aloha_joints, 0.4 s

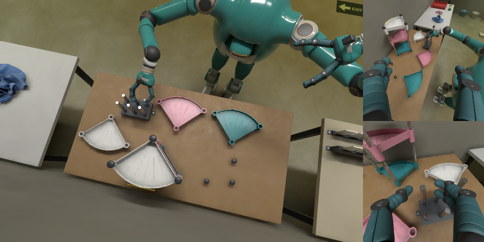R joints 41 64 -6 115 -139 68 -54, 614 -345 227, 84 4 -54, 5 -100 1, 43, tips 0 -31 146, 12 30 147, -12 30 147. L joints 95 79 4 107 -58 99 -75, 347 206 578, 41 -70 -58, -87 -50 -1, 126, tips 0 75 145, 12 -74 147, -12 -74 147. Torso joints 442. Base. Camera 817 -18 1208, -19 -10 -98, -41 91 -1
[1.654, 1.380, 0.076, 1.874, -1.018, 1.734, -1.311, 1.00, 0.000, 0.075, 0.145, 0.012, -0.074, 0.147, -0.012, -0.074, 0.147, 0.722, 1.121, -0.111, 2.009, -2.433, 1.180, -0.941, 0.34, 0.000, -0.031, 0.146, 0.012, 0.030, 0.147, -0.012, 0.030, 0.147, 0.442, 0.000, 0.000, 0.000]

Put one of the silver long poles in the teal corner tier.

[1.654, 1.380, 0.075, 1.874, -1.018, 1.734, -1.311, 1.00, 0.000, 0.075, 0.145, 0.012, -0.074, 0.147, -0.012, -0.074, 0.147, 0.716, 1.107, -0.121, 1.998, -2.453, 1.165, -0.939, 0.30, 0.000, -0.026, 0.146, 0.012, 0.025, 0.147, -0.012, 0.025, 0.147, 0.442, 0.000, 0.000, 0.000]
